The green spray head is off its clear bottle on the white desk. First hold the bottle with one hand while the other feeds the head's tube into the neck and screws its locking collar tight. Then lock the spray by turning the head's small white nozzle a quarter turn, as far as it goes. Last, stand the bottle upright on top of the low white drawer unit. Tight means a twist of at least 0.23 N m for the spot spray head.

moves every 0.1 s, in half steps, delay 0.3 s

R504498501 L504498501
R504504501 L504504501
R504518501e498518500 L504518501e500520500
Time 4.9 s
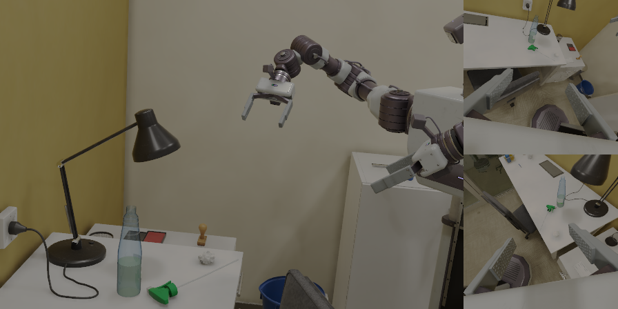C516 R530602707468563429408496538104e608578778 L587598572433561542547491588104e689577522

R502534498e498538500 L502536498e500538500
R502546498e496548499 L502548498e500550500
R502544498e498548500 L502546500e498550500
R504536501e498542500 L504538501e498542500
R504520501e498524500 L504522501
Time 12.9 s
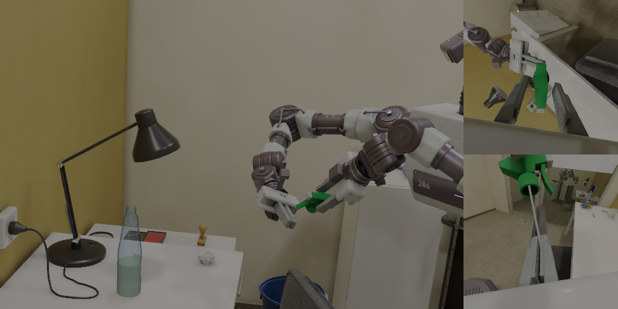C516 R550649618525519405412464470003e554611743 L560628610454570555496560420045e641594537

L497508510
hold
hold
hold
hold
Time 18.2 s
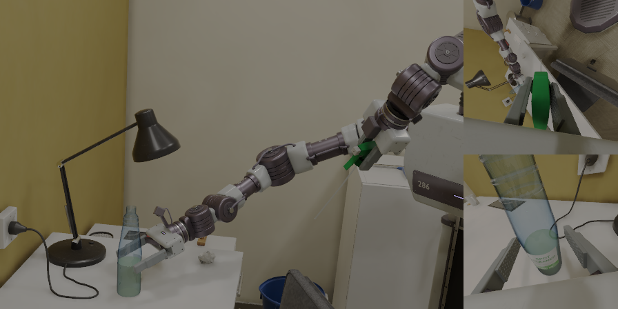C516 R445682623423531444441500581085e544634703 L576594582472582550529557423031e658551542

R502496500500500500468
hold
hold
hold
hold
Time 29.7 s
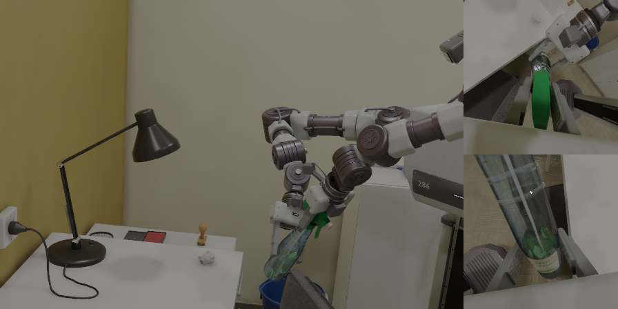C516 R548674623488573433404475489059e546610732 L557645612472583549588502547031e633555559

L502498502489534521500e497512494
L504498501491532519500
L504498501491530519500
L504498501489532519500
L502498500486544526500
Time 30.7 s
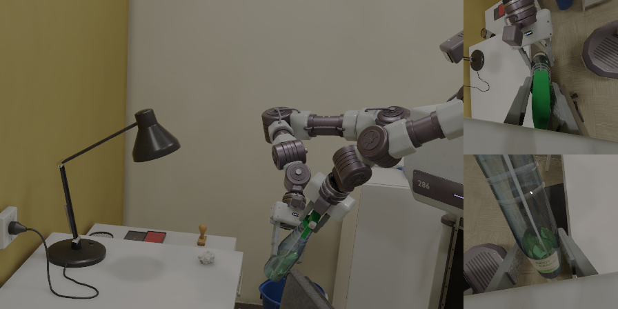C516 R548674623488573433404474489059e546610731 L557645612472583549576550458031e632553560

L502498500499508506500
hold
hold
L506496499500498498511
L509486491503492494500
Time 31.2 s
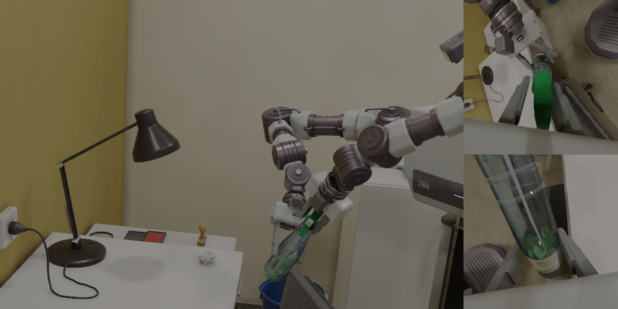C516 R548674623488573433404474488059e546610731 L557645612472583549561555443043e632552562

L512472483506482489500
L516456472513456476500
L521444466521432460500
L520448468529414449500
L517458478532406444500
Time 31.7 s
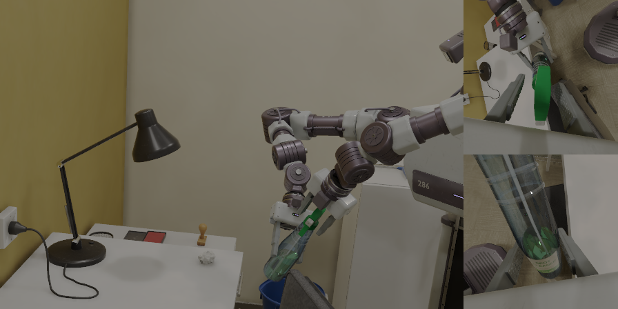C516 R548674623488573433404474488059e546610731 L558641610472583549569552451058e634551560

L510478487534402440500e511514479
L504490497534402440500
L504500501534400440500
L504498501532400442500
L504498501532402442500
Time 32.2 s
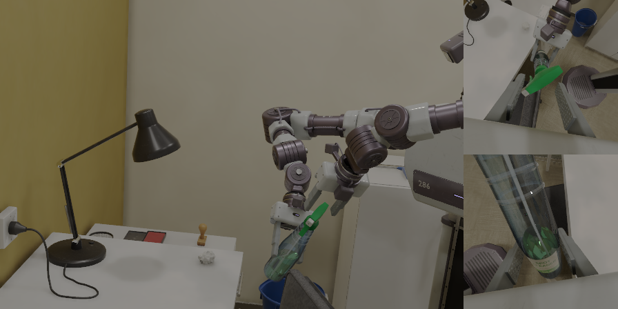C516 R548674623488573433404474488059e546610731 L561631604472583549594514530058e642550553

L504498501532402442500
L504500501532402442500
L502500500532406444500e493524491
L502500502524426457500
L501502504516450472500
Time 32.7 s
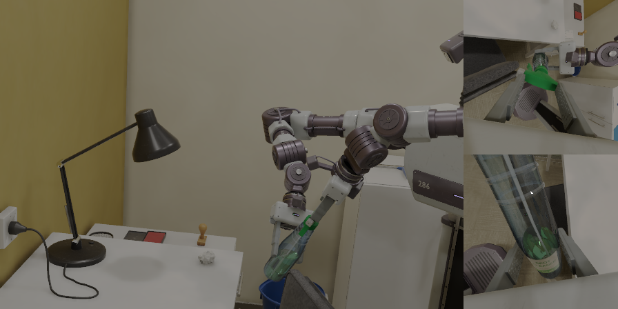C516 R548674623488573433404474488059e546610731 L562631604473583549520455587058e642558548

L501506504511464479500
L501506504511468481500
L501506504511468481500
L499508506513464480500
L494526515521442466500
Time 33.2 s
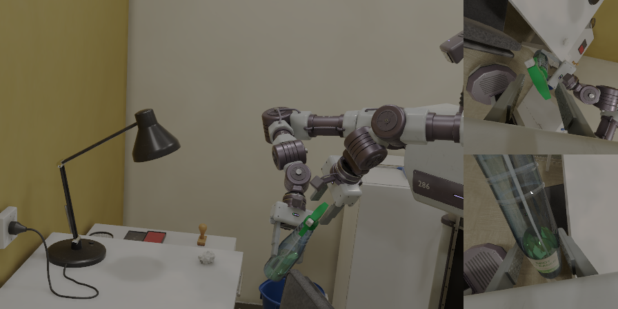C516 R548674623488573433404474488059e546610731 L561633605472583549466444576058e640562546

L488546529526424455488
L485554534521436462500
L486548530511462477467
L493528519
L501510508502496498500
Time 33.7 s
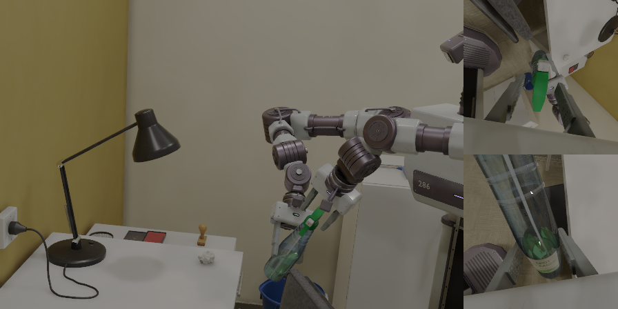C516 R548674623488573433404474488059e546610731 L559640609472582549424450541055e637569546

L504498501
hold
hold
hold
L502498502500500502490
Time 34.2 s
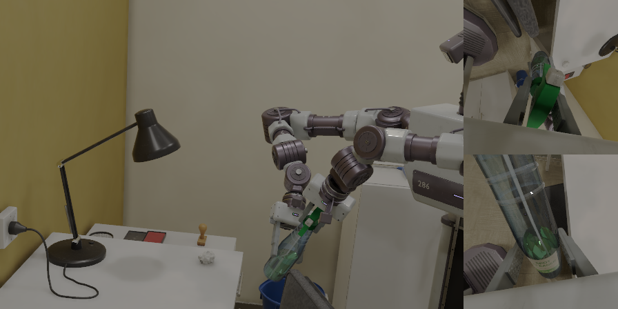C516 R548674623488574433404474488059e546610731 L557645612472583549417454531032e632575548

hold
hold
hold
hold
hold
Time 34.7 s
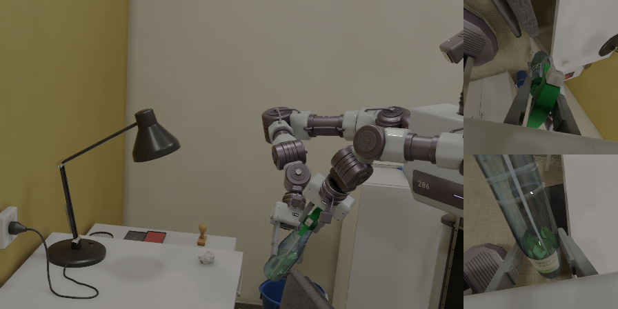C516 R548674623488573433404474488059e546610732 L557645612472583549417454531032e632575548

L502498500500502502500
L502498500494518511500e499490504
L502498500489540525500
L502498500478566541500
L502498500473584553500
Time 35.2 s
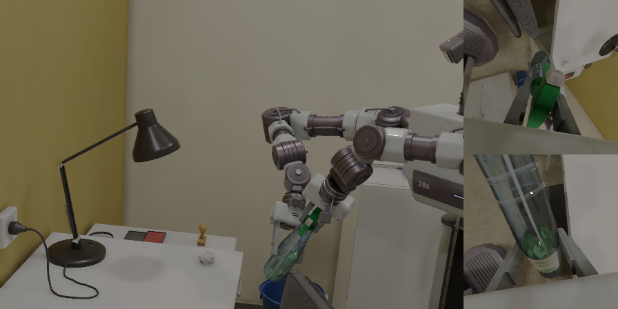C516 R548674623488573433404474489059e546610731 L557645612473583549420452536032e632574548

L502498500470592557500
L502498500470594557500
L502498498470594559500e500472514
L502500498470596559500
L502498500470596559500
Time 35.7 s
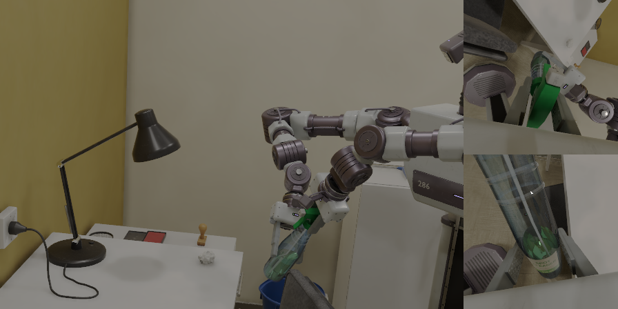C516 R548674623488574433404474488059e546610731 L557645612473583549478445581032e632569550

L502498500468596558500
L502498500468594558500
L502498500470594559500
L502498498470594559500
L502498498468594556500e493476525
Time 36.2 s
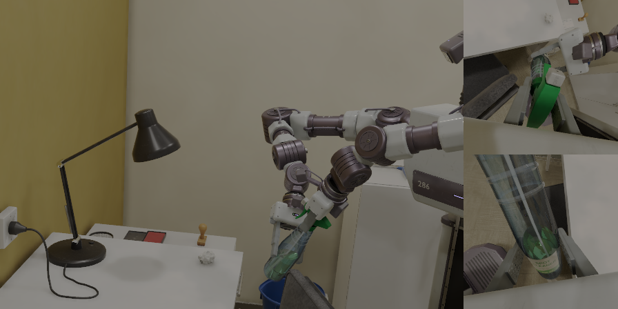C516 R548674623488574433404474488059e546610731 L557645612473583549569481570032e633562554

L502498500468594556500e494486517
L502498500468594556500
L502500500473584551500
L502498498476572543500
L502498500481556534500
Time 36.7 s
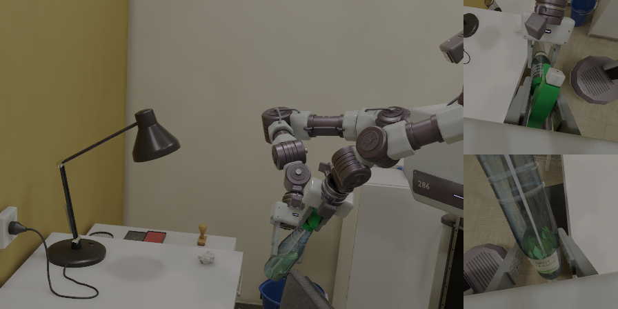C516 R548674623488573433404475489059e546610731 L557645612473583549593535493032e632556558

L502498500484546528500
L502498500487536522500
L502498500490528517500
L502498500494518511500
hold
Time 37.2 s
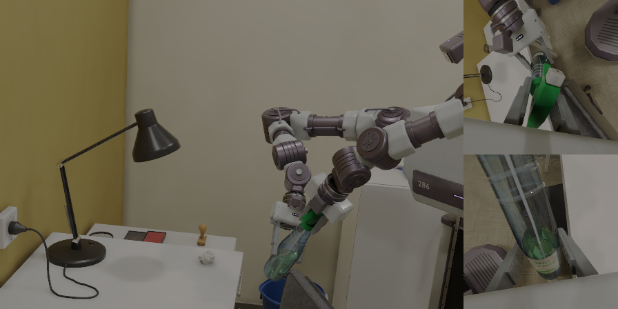C516 R548674623487573433404474490059e546610731 L557645612472583549560555442032e632553561

L502498498498502502500
hold
hold
hold
L500500498495510507500
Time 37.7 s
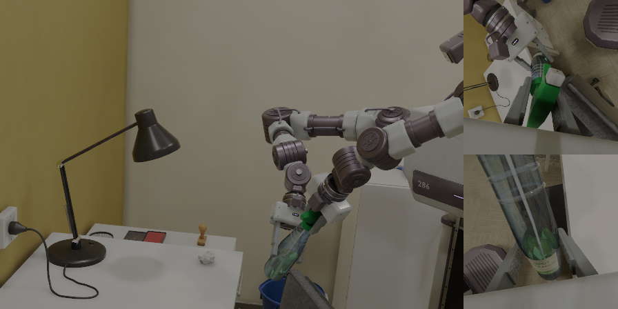C516 R548674623488573433404474490059e546610732 L557645612472583549551556435032e632552562

L500498498492518511500
L502498500495516509500
hold
hold
L502498500497504504500
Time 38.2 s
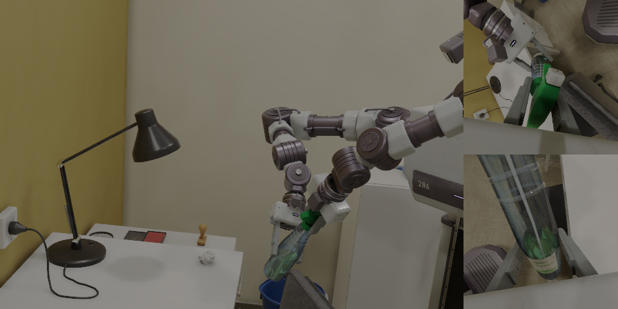C516 R547674623487573433404474490058e547610732 L557645612473583549545556430032e632552562

hold
hold
hold
hold
hold
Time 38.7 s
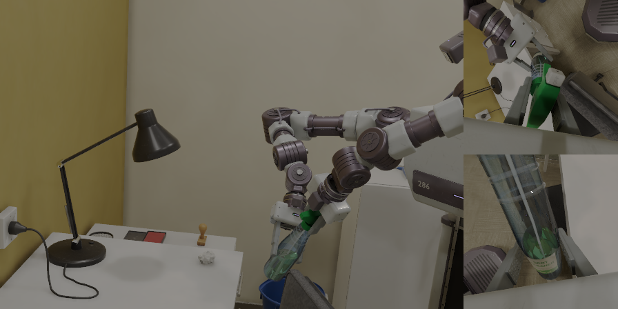C516 R547674623486573433404473491058e547610732 L557645612472583549544556430032e632552562

hold
hold
hold
hold
hold
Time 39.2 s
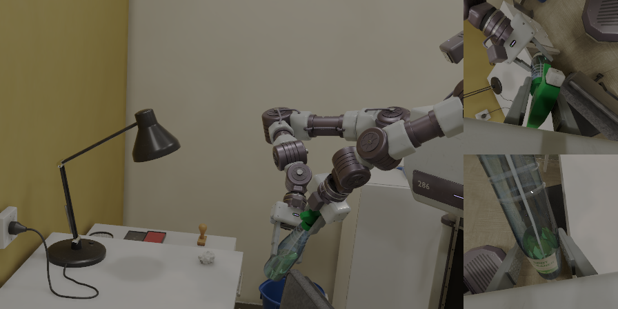C516 R547674623486573433404473491058e547610732 L557645612472583549544556430032e632552562

L502498500497504504512
hold
hold
hold
hold
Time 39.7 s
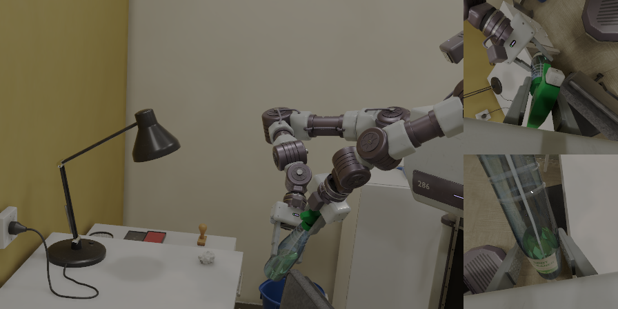C516 R548674623488573433404474488058e546610732 L556645612472583549543556429039e632552563

R502496500500500498500 L512494502500500500500
R504496501503496496500 L522488503500498498492
R504496501503492496500 L538478505500496498500
R506496499503488494500 L552470507503494496485
R506498501505488493500 L555464509503494496500
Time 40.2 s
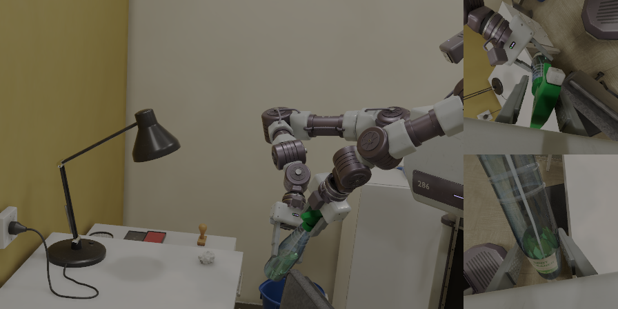C516 R548674623489574433404475488058e546610731 L557645612472583549542556429044e632551563

R506496501505488493500 L551466511503494496500
R504496501503492496500 L535478509
L516490504500498498500
hold
L502498500500500500482
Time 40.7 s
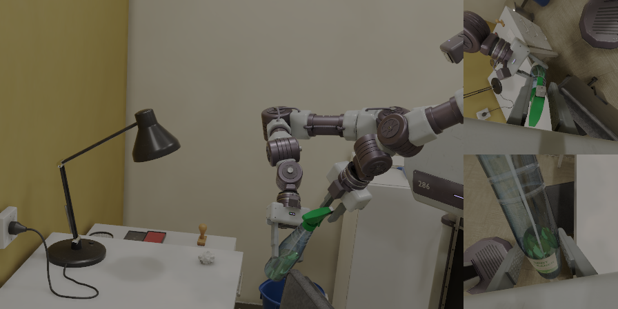C516 R549674623501576435404481477058e546609730 L569638615472583549547556432028e640544560

hold
hold
hold
hold
hold
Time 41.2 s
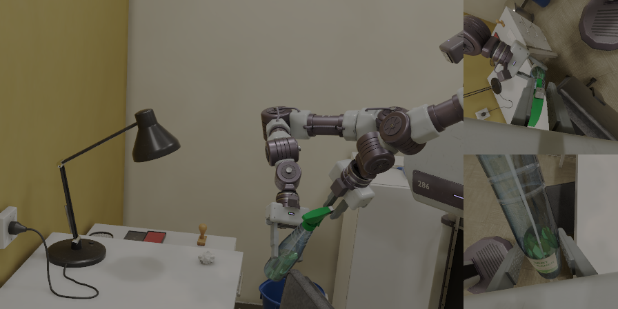C516 R549674623501576435405481477058e545609730 L569637615472583549548556432018e642543560

L502498500500500500495
hold
hold
hold
hold
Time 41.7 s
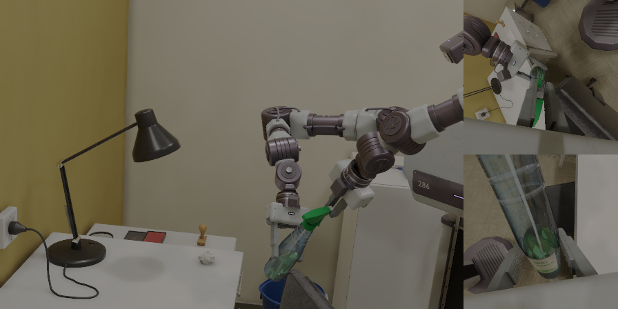C516 R549674623501576435405481477058e545609730 L569637615472583549548556432014e642543560

hold
hold
R502498500
hold
hold
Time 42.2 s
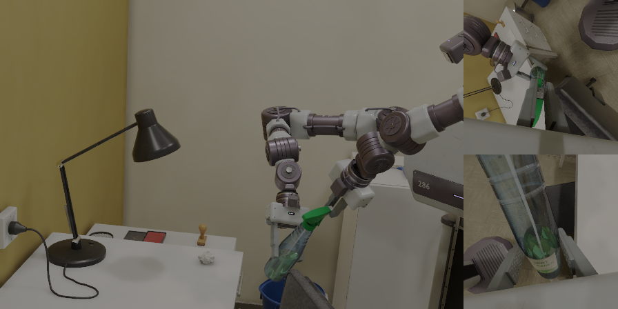C516 R549674623501576435405481477058e546609730 L569637615472583549548556432014e641543560

R502498500
hold
hold
hold
hold
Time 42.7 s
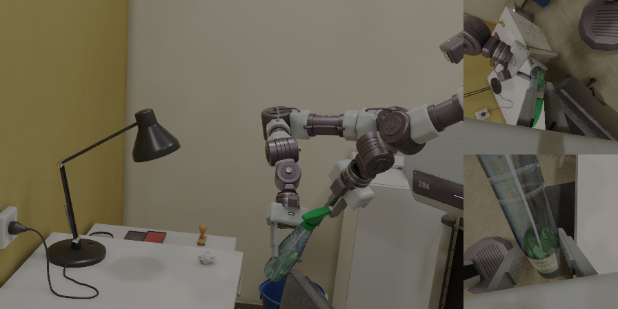C516 R549674623501576435405481477058e546609730 L569637615472583548548556432014e641543560

hold
hold
hold
hold
hold
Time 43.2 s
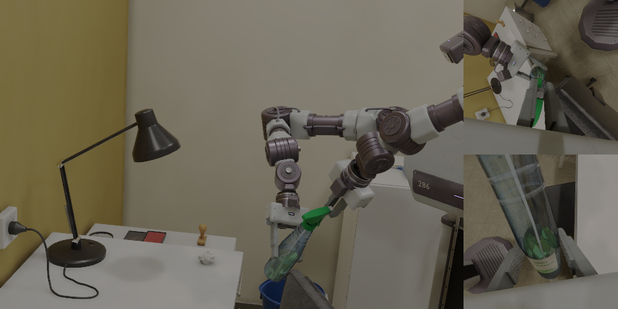C516 R549674623501576435405481477058e546609730 L569637615472583548548556432014e641543560

hold
hold
hold
hold
hold
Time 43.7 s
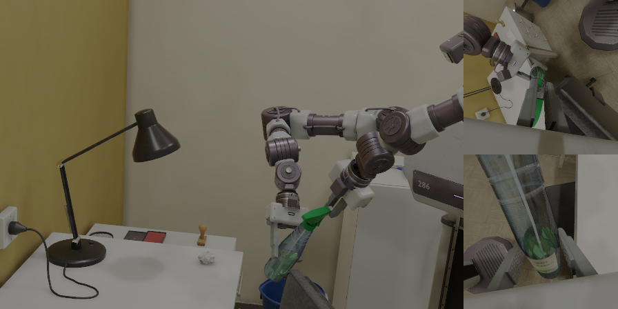C516 R549674623501576435405481477058e546609730 L569637615472583548548556432014e641543560

hold
hold
hold
hold
hold
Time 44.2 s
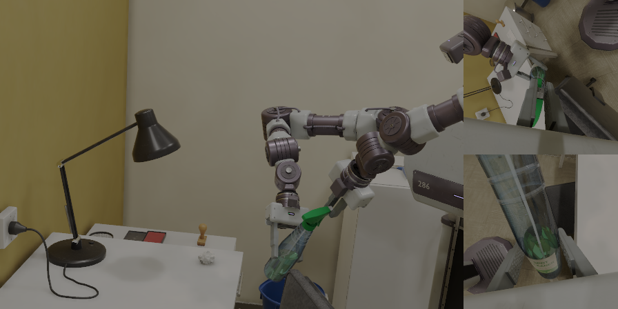C516 R549674623501576435405481477058e546609730 L569637615472583548548556432014e641543560

hold
hold
hold
hold
hold
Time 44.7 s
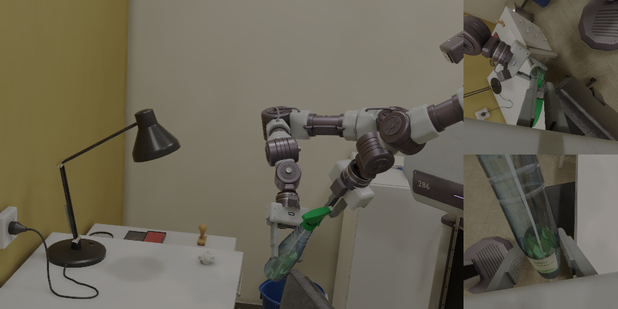C516 R549674623501576435405481477058e546609730 L569637615472583548548556432014e641543560

hold
hold
hold
hold
hold
